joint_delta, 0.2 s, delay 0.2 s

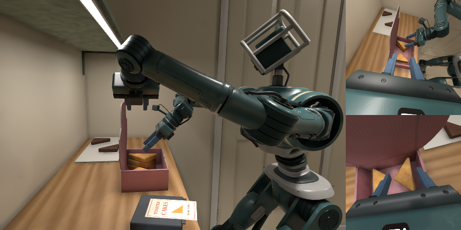R joints 92 27 -92 111 -134 86 88, 535 -59 960, 71 -2 -71, -3 -100 0, 69. L joints 97 38 -68 58 -50 92 -59, 566 174 1148, 0 -80 -60, -100 0 -1, 34. Torso joints 331. Base. Camera 551 817 1224, -13 -98 -16, -99 13 2

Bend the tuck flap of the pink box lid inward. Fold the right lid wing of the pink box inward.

R541626520553596375291494 L501499500499500501500500 T499 B500500500
